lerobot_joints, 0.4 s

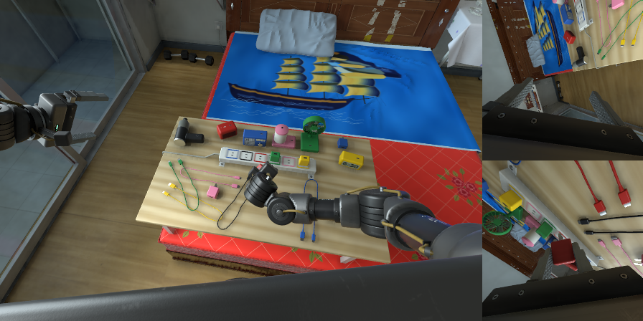R joints 34 18 -90 85 39 -74 5, 545 -123 875, 69 -18 -70, -45 66 -60, 37. L joints 70 71 -79 117 -33 -14 -16, 573 328 1172, 66 -43 -62, -35 55 -76, 110. Torso joints 929. Base. Head -5 57. Camera 120 -6 1612, 55 -5 -84, -9 -100 0
{"right_j1.pos": 34.4, "right_j2.pos": 17.5, "right_j3.pos": -89.5, "right_j4.pos": 84.9, "right_j5.pos": 39.1, "right_j6.pos": -74.2, "right_j7.pos": 5.5, "right_grip.pos": 34, "left_j1.pos": 70.5, "left_j2.pos": 71.3, "left_j3.pos": -79.4, "left_j4.pos": 116.8, "left_j5.pos": -32.8, "left_j6.pos": -14.3, "left_j7.pos": -16.1, "left_grip.pos": 100, "t1.pos": 929.4, "forward.pos": 0.0, "left.pos": 0.0, "turn_left.pos": 0.0, "pan.pos": -5.2, "tilt.pos": 56.8}

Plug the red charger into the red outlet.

{"right_j1.pos": 28.1, "right_j2.pos": 12.4, "right_j3.pos": -72.5, "right_j4.pos": 78.0, "right_j5.pos": 41.4, "right_j6.pos": -65.4, "right_j7.pos": 20.1, "right_grip.pos": 24, "left_j1.pos": 70.5, "left_j2.pos": 71.4, "left_j3.pos": -79.4, "left_j4.pos": 116.8, "left_j5.pos": -32.8, "left_j6.pos": -14.3, "left_j7.pos": -16.1, "left_grip.pos": 100, "t1.pos": 929.4, "forward.pos": 0.0, "left.pos": 0.0, "turn_left.pos": 0.0, "pan.pos": -5.2, "tilt.pos": 56.8}
